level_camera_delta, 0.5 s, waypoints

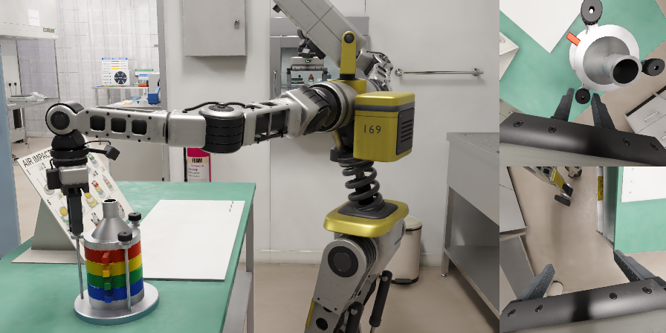R 200 124 1818, 0 100 0, -100 0 -7, 110. L -345 320 959, 0 100 0, 44 -1 -90, 33. Base. Camera 496, 0 21 98, 100 1 0

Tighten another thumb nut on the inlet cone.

L500494500500486500500 B500500500
